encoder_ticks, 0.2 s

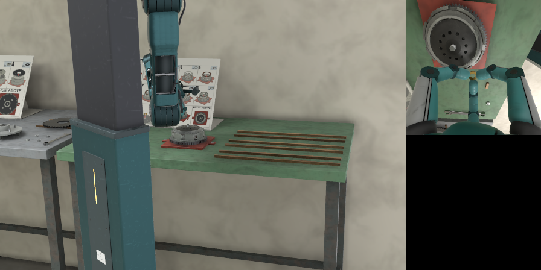R joints -60 3 123 -31 -98 -138, 291 252 931, -1 0 -100, -100 -10 1, 14, tips 0 -17 136, 13 7 136, -13 7 136. Torso joints 743. Base. Camera -873 -1261 1404, 63 73 -26, 75 -66 -3
1370,2077,3447,1694,929,476,14,0,-17,136,13,7,136,-13,7,136,743,0,0,2048

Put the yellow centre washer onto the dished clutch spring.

1451,2100,3411,1712,965,446,0,0,-14,135,9,5,134,-9,5,134,743,0,0,2048
